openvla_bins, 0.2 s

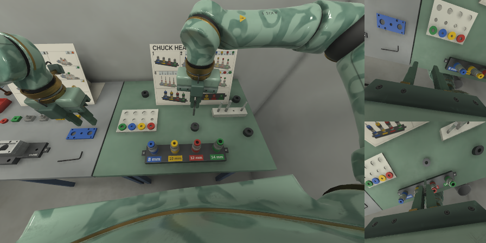R 43 -61 413, 1 55 84, 99 8 -6, 7. L -312 0 392, 0 55 84, 100 -5 3, 37. Base. Camera 544, 0 -55 -84

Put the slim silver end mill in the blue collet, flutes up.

94 145 118 127 126 129 1 128 128 128 128 128 128 86 128 128 128
